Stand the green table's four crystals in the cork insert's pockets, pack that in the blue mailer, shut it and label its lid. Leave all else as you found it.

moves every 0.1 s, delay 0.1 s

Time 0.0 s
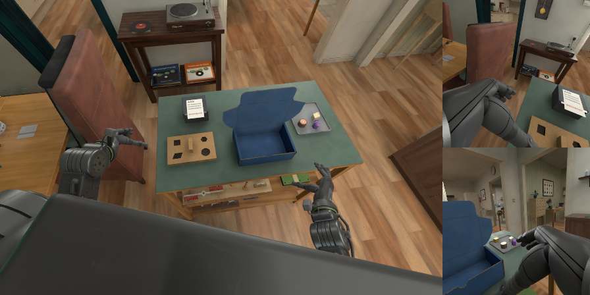C560 R568641305470561573578471556080t513490603i518589604m503590605r489590602l476588586e564612186 L427628334558568545572483433081t513510603i518411604m503411605r489410602l476412586e418616225

hold
B500499504
B499495515
B499489529
B498484543
B498480556
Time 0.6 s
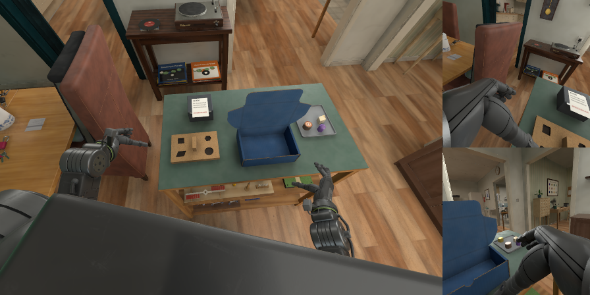C560 R569641305470561573578471556080t513490603i518589604m503590605r489590602l476588586e565612186 L428629334558568545572483433081t513510603i518411604m503411605r489410602l476412586e419616225

B498476566
B498474572
B498473575
B498473575
B498474572
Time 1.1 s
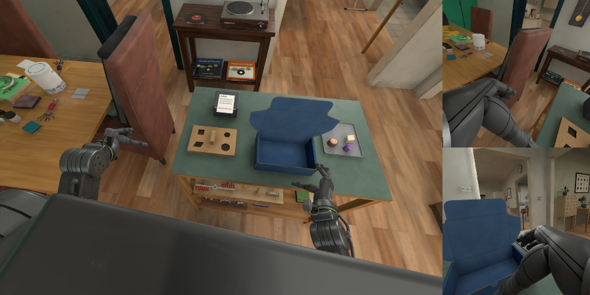C560 R568641305470561573578471556080t513490603i518589604m503590605r489590602l476588586e564612186 L427628334558568545572483433081t513510603i518411604m503411605r489410602l476412586e418616225

B498476566
B498479558
B498484546
B499489532
B499494516
